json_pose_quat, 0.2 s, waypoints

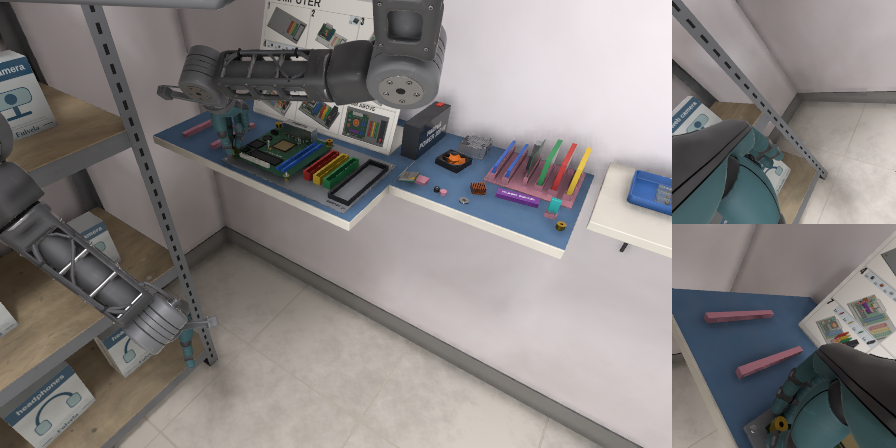R 392 83 916, 0 1 -100, 100 5 0, 16, tips 15 30 124, 24 62 125, 6 61 125, -10 40 66. L 75 112 632, -1 0 -100, -88 -48 1, 96, tips 15 12 123, 21 -106 124, 4 -106 125, -13 -107 122. Camera -371 -267 1364, 76 11 -64, 15 -99 0
{"right": {"position": [0.392, 0.083, 0.916], "rotation": [0.002, -0.690, -0.723, -0.002], "gripper": 0.016, "thumb": [0.015, 0.030, 0.124], "index": [0.024, 0.062, 0.125], "middle": [0.006, 0.061, 0.125], "ring": [-0.010, 0.040, 0.066]}, "left": {"position": [0.075, 0.112, 0.632], "rotation": [0.001, 0.860, -0.510, -0.004], "gripper": 0.096, "thumb": [0.015, 0.012, 0.123], "index": [0.021, -0.106, 0.124], "middle": [0.004, -0.106, 0.125], "ring": [-0.013, -0.107, 0.122]}}

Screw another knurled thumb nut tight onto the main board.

{"right": {"position": [0.392, 0.083, 0.914], "rotation": [0.002, -0.515, -0.857, -0.001], "gripper": 0.006, "thumb": [0.015, 0.038, 0.123], "index": [0.024, 0.057, 0.125], "middle": [0.006, 0.057, 0.125]}, "left": {"position": [0.075, 0.111, 0.632]}}
